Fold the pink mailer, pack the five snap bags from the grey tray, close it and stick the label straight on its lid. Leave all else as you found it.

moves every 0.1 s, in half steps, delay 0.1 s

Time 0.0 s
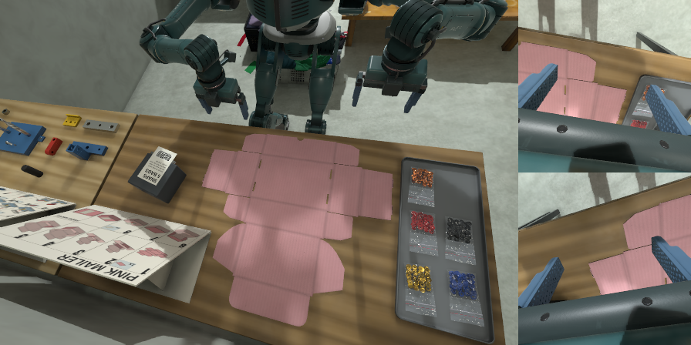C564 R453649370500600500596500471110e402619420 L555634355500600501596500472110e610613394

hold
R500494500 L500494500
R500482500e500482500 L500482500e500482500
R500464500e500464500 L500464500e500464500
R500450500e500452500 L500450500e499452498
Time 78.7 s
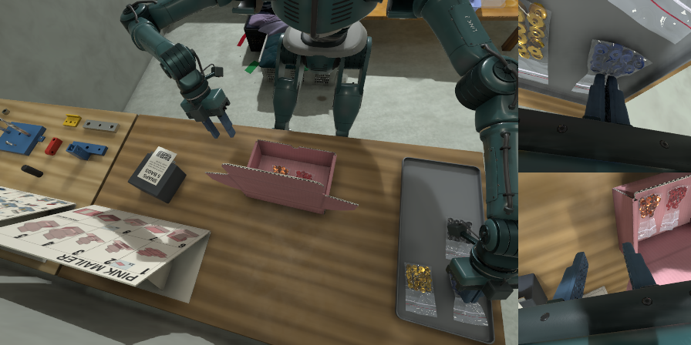C564 R454642346523593471593470478044e397604423 L589673246503590456600499504002e598612343

hold
hold
hold
hold
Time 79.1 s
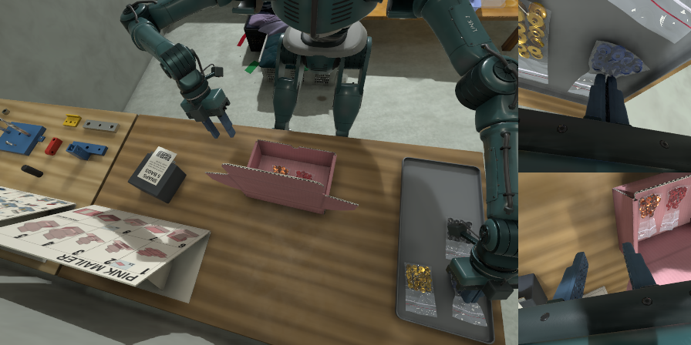C564 R454643346523593471593470478044e397604423 L589673246503590456600499505001e599612343

L500484500
L499460503
L502422515e555458509
L503396533501500502500e576448518
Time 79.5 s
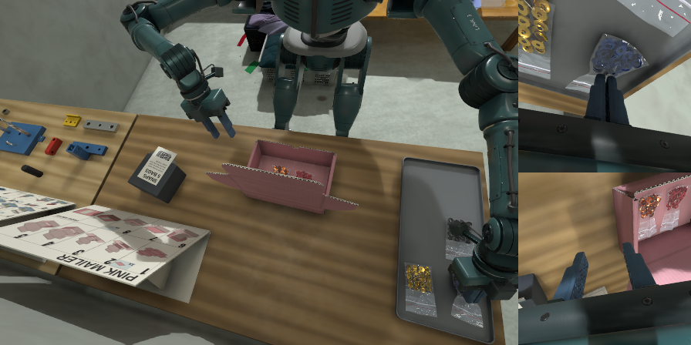C564 R454643346523593471593470478044e397604423 L589669246503590456600499504001e601610344

L497394550504502502500e578448526
L482410564505504501500
L464438580507506500500
L447460594509510499500
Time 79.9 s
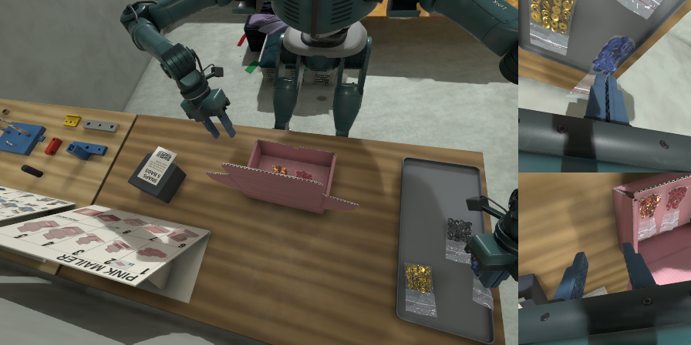C564 R454643346523593471593470478044e397604423 L588649255502590457600499503001e616600349

L435478606512512500500
L428486613512514500500
L424490615512514500500e524492513
L424492615513514502500e512488512
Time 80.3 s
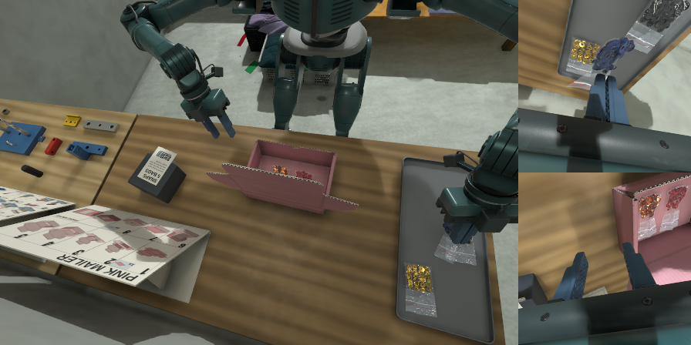C564 R454643346523593471593470478044e397604423 L575642276500592462600498495001e625598354

L421492610514514501500
L415492604512514500500
L405492591509512499500
L398496579509510499500
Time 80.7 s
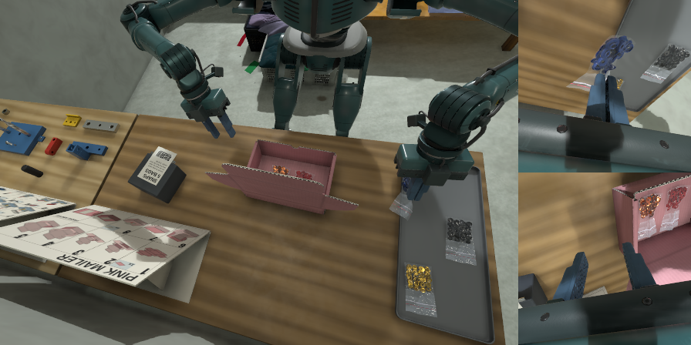C564 R454643346523593471593470478044e397604423 L559640299497595469599498485001e625596354

L386498563509508499500e427490460
L379500551507508500500
L374500542507508500500
L372500539505506501500
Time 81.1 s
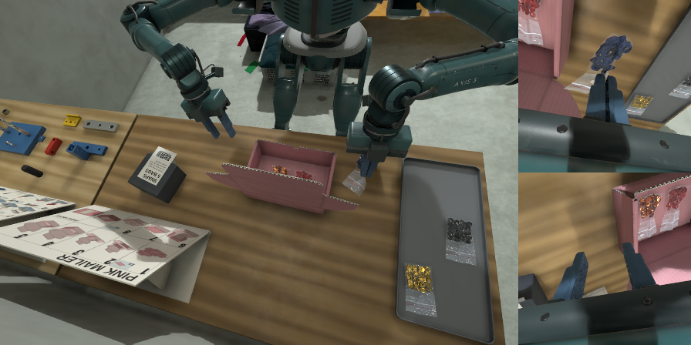C564 R454643346523593471593470478044e397604422 L537639313496596474598498479001e611595346

L370502536504506500500e384496474
Re500500500 L373502534503506501500e380492483
L384508532503506501500e391498493
L400520527503506501500e405506501
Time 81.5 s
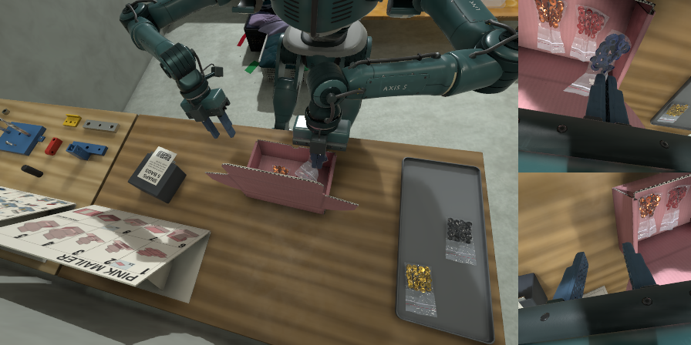C564 R454643346523593471593470478044e397604423 L507640321496597478597498474001e581594340

L423536520
L449554512501502502500
L476570503501502502500
L492582498
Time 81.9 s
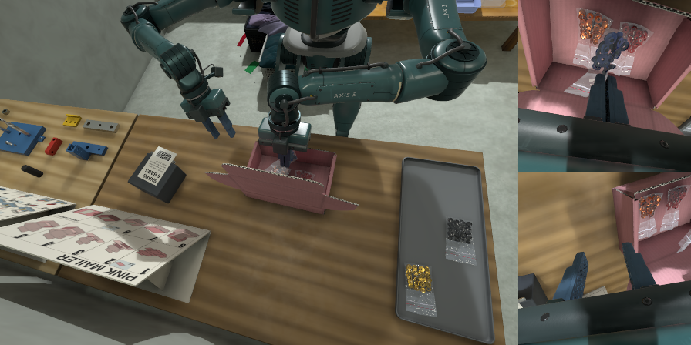C564 R454642346523593471593470478044e397604422 L493647325495598480596499472001e571597341

L501588495
L502582496500500500540
L501546497500500500540
L500500500500500500540
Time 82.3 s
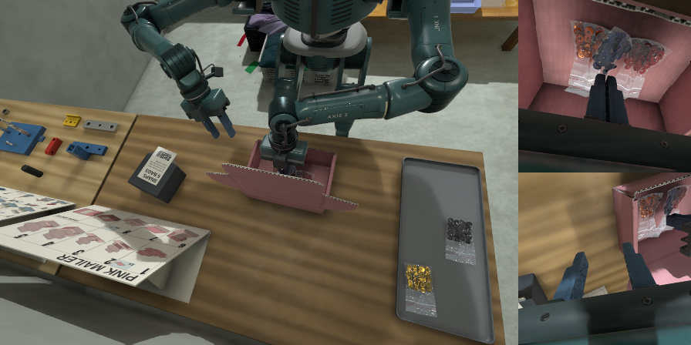C564 R454643346523593471593470478044e397604422 L492666324495598480596499472008e570608341

L506448499498500501535e511466496
L514412496
L531406489
L550426482
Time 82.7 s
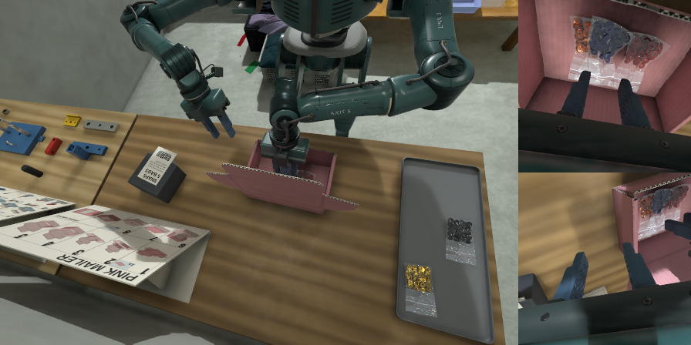C564 R454642346523593471593470478044e397604422 L493656324495598479596499472039e571602341

L580454471498498501500
L606480463497496499500
L622496458497494499500e609496507
L626502458496494500500e613496519
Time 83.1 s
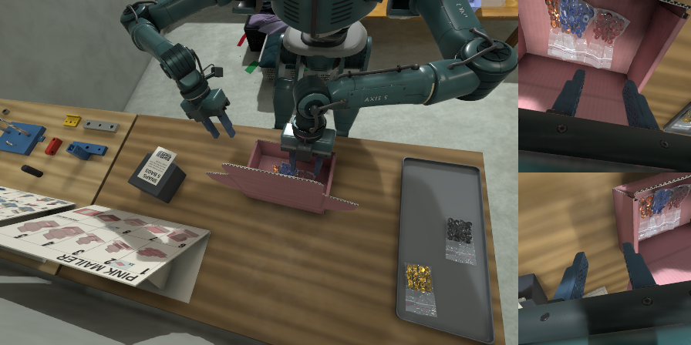C564 R454643346523593471593470478044e397604423 L509645318495597478596499473048e587598340

L628502457496494500500e613500526
L624504454496494500500e603502532
L612506442496494500500
L599510432496494500500
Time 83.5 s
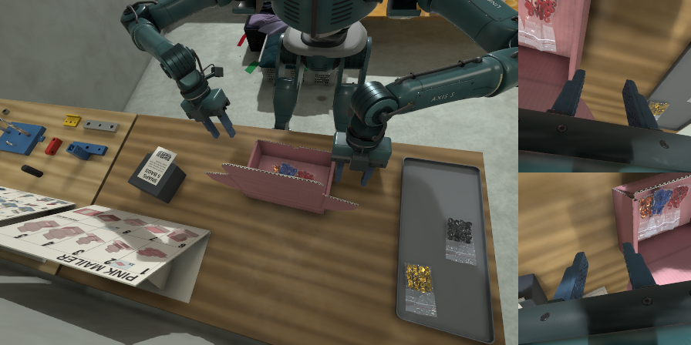C564 R454642346523593471593470478044e397604423 L535646309495597474597499478048e610598346

L584514418496494500500
L570518402493494500500
L554522387493492500500
L541524378491492501500
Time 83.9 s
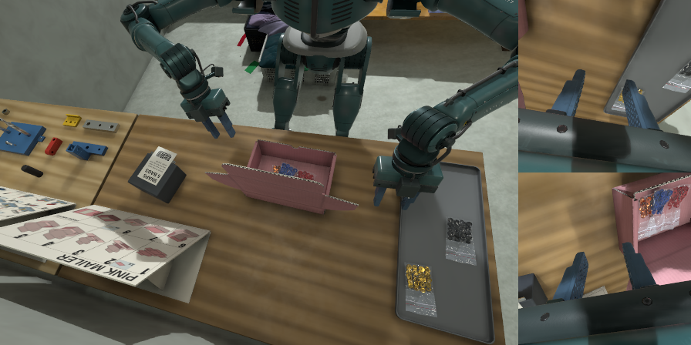C564 R454642346523593471593470478044e397604423 L553649292495596471598499482048e619600350

L534526373491492501500e449510477
L532524374490492499500e431506471
L528520390490492499500
L523518410493494500500
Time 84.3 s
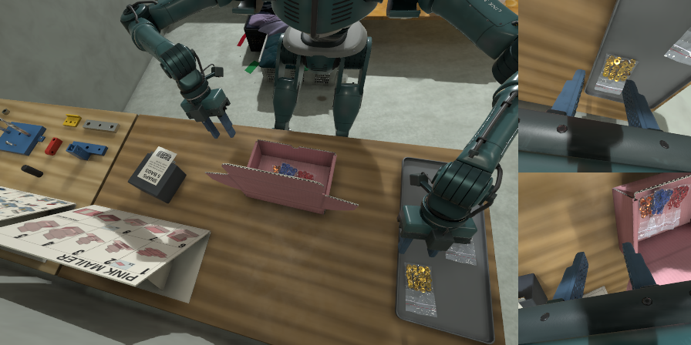C564 R454642346523593471593470478044e397604423 L562654266496594466599499488048e609602345

L520514420494496501500
L511508444496496500500
L504504475
hold
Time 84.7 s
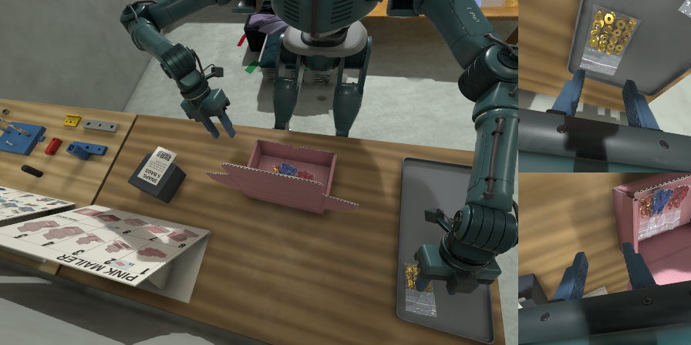C564 R454643346523593471593470478044e397603423 L566658250497593464600500491048e594604341

hold
L495536496497500499500
L496568493496502500500
L497574495
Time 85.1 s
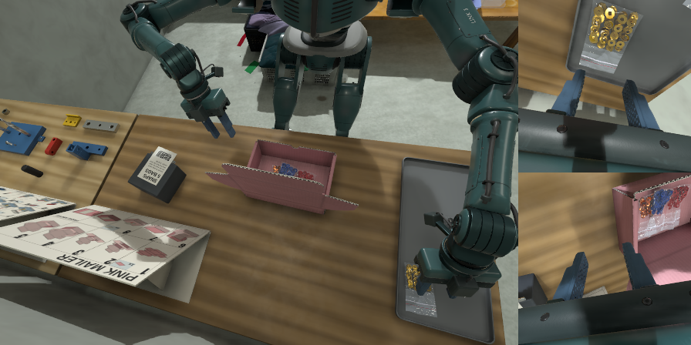C564 R454642346523593471593470478044e397603423 L566660249497593462600499492048e592605341

L499550498497500499460
L500532500499500498460
L500522500500500500460
L500510500500500500466
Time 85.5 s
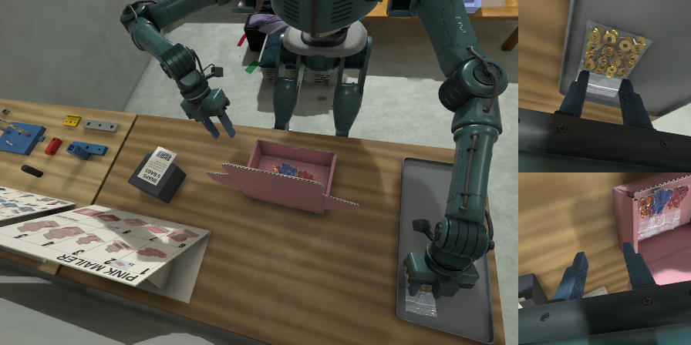C564 R454642346523593471593470478044e397603423 L566672249498592461600499491033e589611342

hold
hold
hold
hold
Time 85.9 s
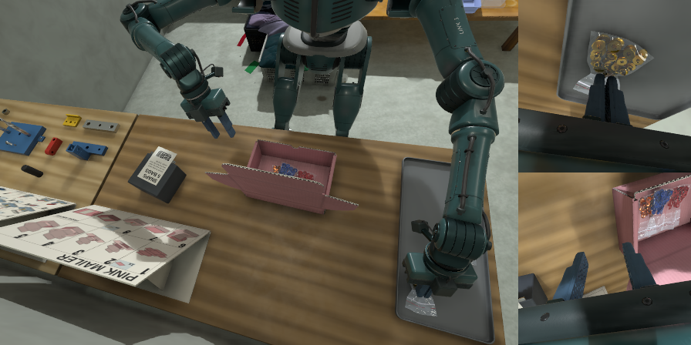C564 R454642346523593471593470478044e397603423 L566673249497592461600499491001e588611342

L500504500
hold
hold
hold
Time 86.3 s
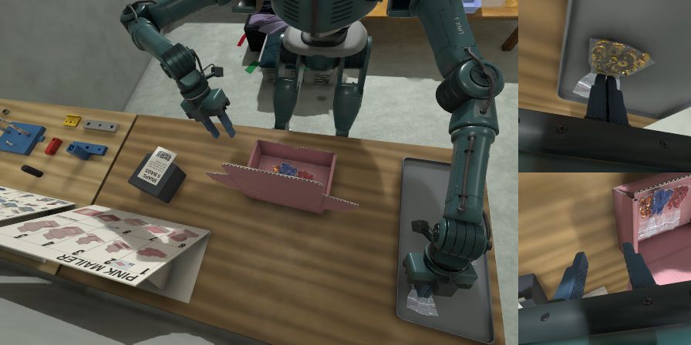C564 R454642346523593471593470478044e397603423 L566673249498592461600499491001e588611342

hold
hold
hold
hold
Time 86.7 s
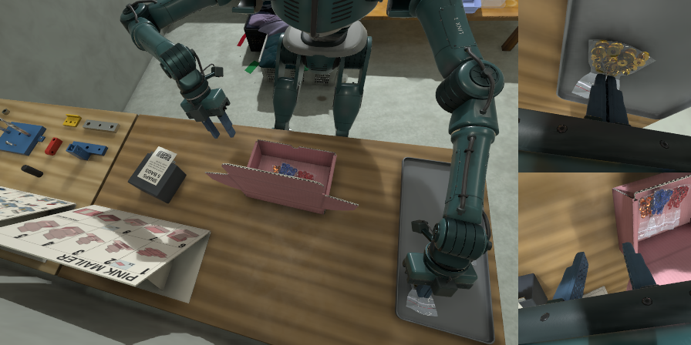C564 R454642346523593471593470478044e397603423 L566673249498592461600499491001e588611342

hold
hold
hold
hold
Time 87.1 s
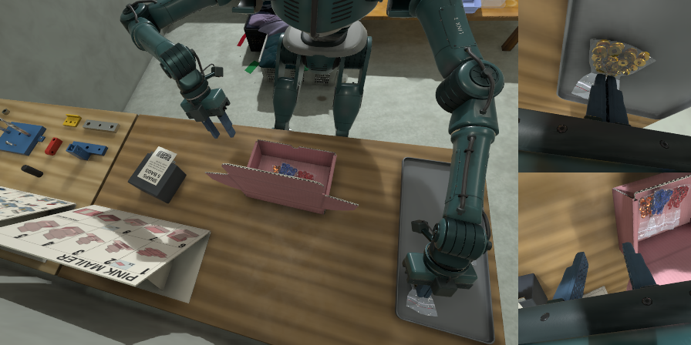C564 R454642346523593471593470478044e397603423 L566673249498592461600499491001e588611342

hold
hold
hold
hold
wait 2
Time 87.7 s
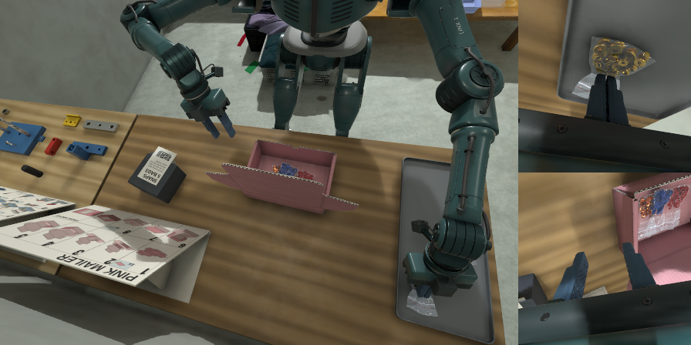C564 R454642346523593471593470478044e397603423 L566673249498592461600499491001e588611342

hold
hold
hold
hold
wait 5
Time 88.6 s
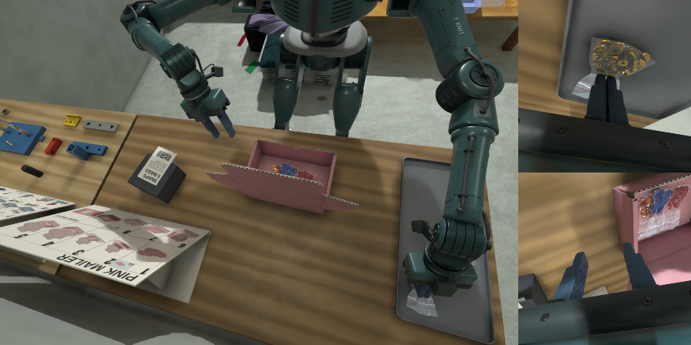C564 R454642346523593471593470478044e397603423 L566673249498592461600499491001e588611342

hold
hold
hold
hold
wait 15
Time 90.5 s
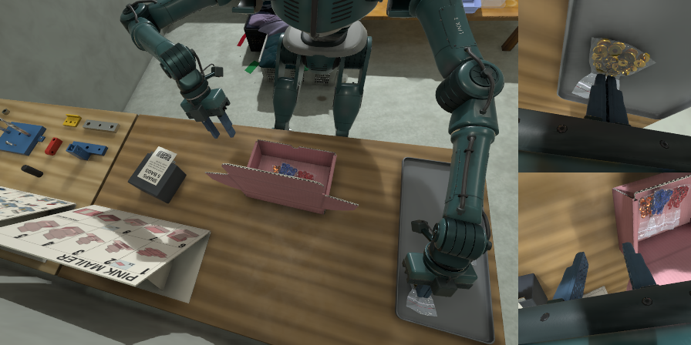C564 R454642346523593471593470478044e397603423 L566673249498592461600499491001e588611342

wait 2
L500486500
L500460504
L503420517501500502500e560458504
L505390536e584444508
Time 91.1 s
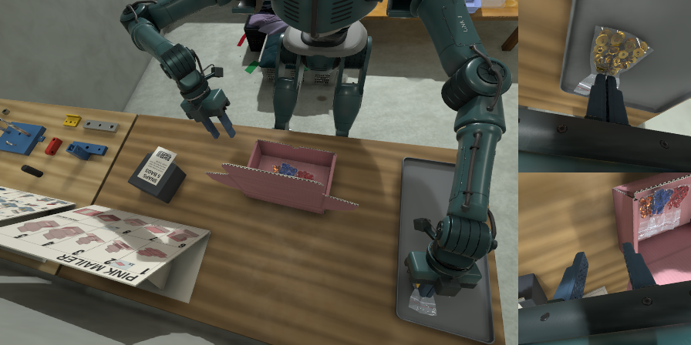C564 R454643346523593471593470478044e397603423 L566668249498592461600499491001e590610342

L503392559503502501500e589448517
L494408576504504500500e582458524
L484438598507506500500e576470527
L475460618510508501500
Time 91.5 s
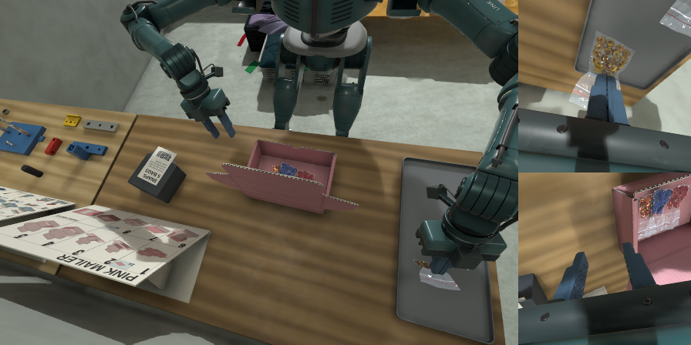C564 R454642346523593471593470478044e397604423 L566646262497592462599499489000e608600345

L468478631512510500500
L464482635512510500500
L458486632513510499500
L448488624512510497500e511490507
